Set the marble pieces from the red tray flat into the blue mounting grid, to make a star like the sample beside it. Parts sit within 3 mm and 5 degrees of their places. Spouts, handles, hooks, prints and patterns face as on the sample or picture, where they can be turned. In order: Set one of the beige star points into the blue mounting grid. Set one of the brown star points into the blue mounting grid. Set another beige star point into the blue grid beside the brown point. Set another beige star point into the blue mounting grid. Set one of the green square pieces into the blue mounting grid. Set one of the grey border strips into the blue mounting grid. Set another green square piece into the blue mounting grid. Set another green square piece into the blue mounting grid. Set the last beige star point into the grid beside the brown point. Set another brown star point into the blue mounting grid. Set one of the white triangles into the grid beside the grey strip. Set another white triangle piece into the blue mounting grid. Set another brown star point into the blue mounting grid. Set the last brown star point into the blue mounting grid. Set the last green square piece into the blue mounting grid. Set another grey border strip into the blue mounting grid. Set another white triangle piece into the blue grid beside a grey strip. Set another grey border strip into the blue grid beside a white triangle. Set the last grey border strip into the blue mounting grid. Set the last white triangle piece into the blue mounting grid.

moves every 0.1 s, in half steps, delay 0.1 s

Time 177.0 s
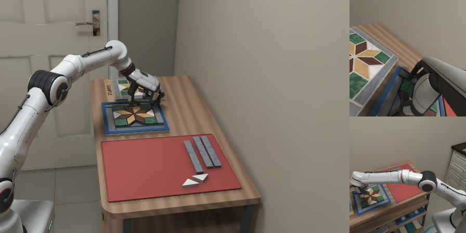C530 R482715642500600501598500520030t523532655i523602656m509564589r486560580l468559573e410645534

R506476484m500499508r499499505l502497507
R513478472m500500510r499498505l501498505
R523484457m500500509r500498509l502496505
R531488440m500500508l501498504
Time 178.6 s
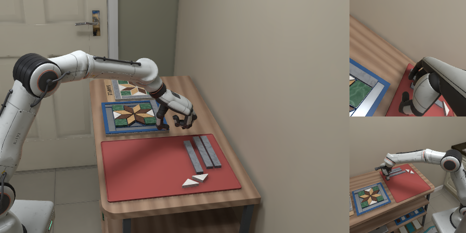C530 R516709581500600501598500521028t523533655i523601657m509562605r486557594l470555584e414618497

R546500416
R539506424
R532512436
R525514453
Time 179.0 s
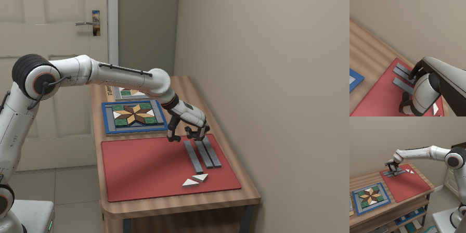C530 R526711564500600501598500521028t523533655i523601657m509562605r486557594l470555584e416616491

R517516467
R509516479
R503512487
R501506493
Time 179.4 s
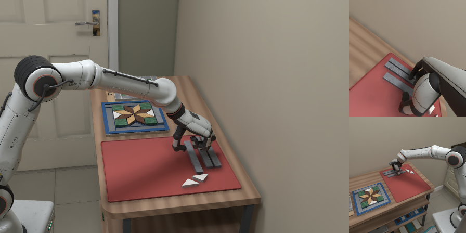C530 R530715558500600501598500521028t523533655i523601657m509562605r486557594l470555584e418617490

hold
hold
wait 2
Rt500504500i500498500
R500498497t501507500i501492500
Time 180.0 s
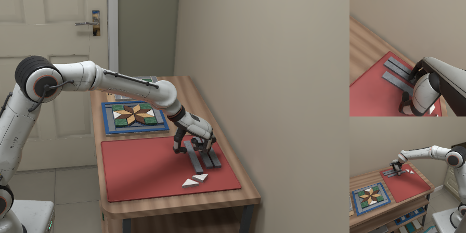C530 R530716557500600501598499521028t523533655i523601657m509562605r486557594l470555584e418617490

Ri501489500
Ri501495500
Rt500502500i500496500
Ri500498500
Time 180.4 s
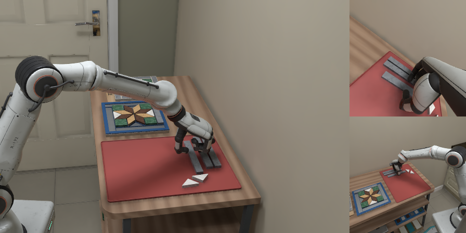C530 R530716557500600500598499521016t524540655i524593657m509561605r486557594l470555584e418617490

Rt500502500
Rt500503500
Rt500501499i500497499
Ri500499500
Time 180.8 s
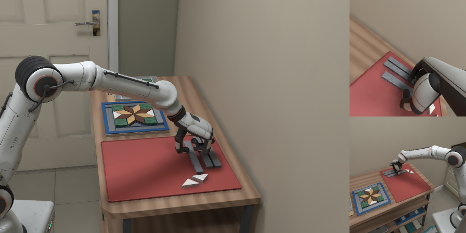C530 R530716557501600500598499521012t524542654i525590656m509561605r486557594l470555584e418617490

R498500499t500500499i500498499
Rt500501500i500501500
R497504497
R497506497
R498508499
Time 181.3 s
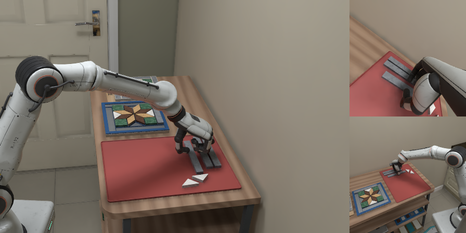C530 R530717557500600501598499520012t524543654i525590656m509561605r486557594l470555584e418617490

R498508499
R498508499
R498506499
R498504499
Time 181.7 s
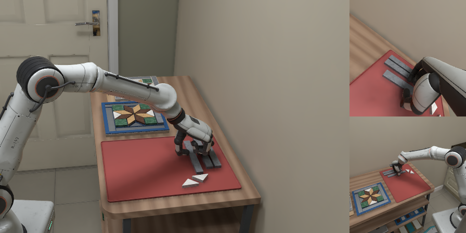C530 R530719557500600500598499521012t524543654i525590656m509561605r486557594l470555584e419617490

hold
hold
R497502497t500505501i500496501
R497504497
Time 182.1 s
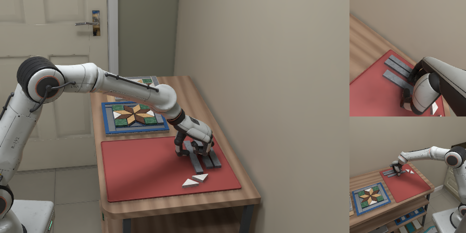C530 R530719557501600501598499521011t524544654i525589656m509561605r486557594l470555584e419617490

Rt500504500i500496500
Rt500498499i500495500
Rt500500499i500498500
Rt501503498i501497498m500500497r500501497l500501498
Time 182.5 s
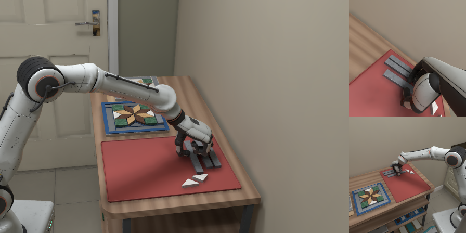C530 R530719557501600501598499521007t524545655i525585657m509561605r486557594l470555584e419617490

R497494497t501507497i501496497m500499495r500500496l501501496
R498486499t501507497r500500496
R497468500500498500500t501507498i501494498m500500495r500500496l501501496
R493454502500496500500m500500495r500500496l501501497
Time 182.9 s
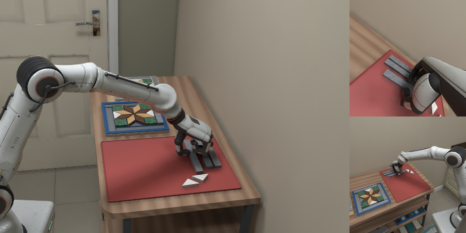C530 R530717557501600500598499521006t524546654i525586656m509561600r486557589l470556580e418617490

R489452507500490500500r500500496l501501497
R483460512500486500500t501507497i501493497m500500496r500501496l500501497
R476472517500480500500m500500496r499501496l500501497
R468480523500474500500
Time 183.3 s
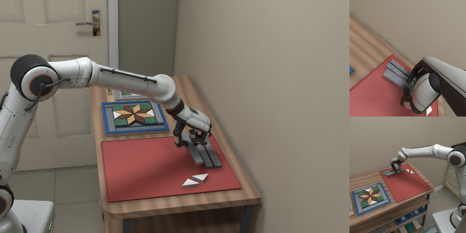C530 R527709560501600500595499532006t525546655i525586657m509561594r486558584l470558576e415615488

R464490528502470501500m500501496r499501496l500501497
R460496530502466501500
R459498531502464501500
R457496530502466501500t500507497m500502498r500502498l500501499
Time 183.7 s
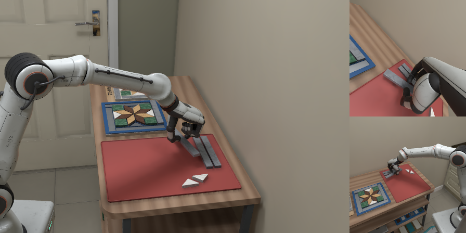C530 R519708567501600500584499554007t525546655i525586657m509562590r486558581l469559573e412614487

R457498530502466501500
R458498533502466501500
R458496533502464501500
R459496531502464501500
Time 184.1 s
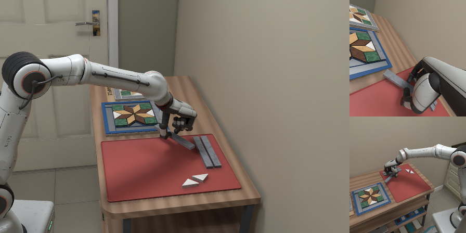C530 R509708574501600499566500575008t525546655i525586657m509564589r486560580l469560572e411613487

R459496531502466501500
R457498530502466501500
R456498531502464501500
R459498531503464503500
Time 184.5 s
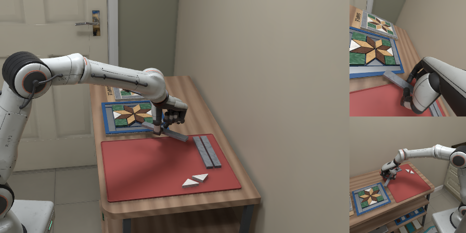C530 R500708582502600499544500590008t525546655i525586657m509564589r486560580l469560572e412614488

R459498531503466503500
R459498531502466501500
R458498533500466503500
R458498533500464503500
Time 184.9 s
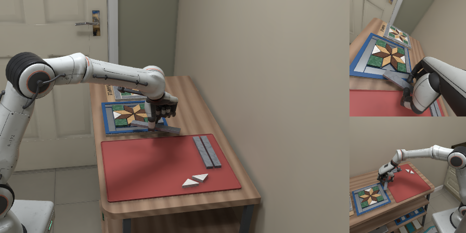C530 R491708589501600500519500598008t525546655i525586657m509564589r486560580l469560572e413615491

R457498530502464501500
R459498528502466501500
R464502528500470503500
R470504524500474503500
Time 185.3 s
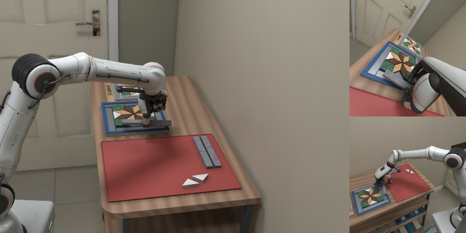C530 R483708596501600500492500600008t525546655i525586657m509564589r486560580l469560572e416618496

R476508517502482501500
R481508510502486501500
R486508507500490500500
R492506504500494500500
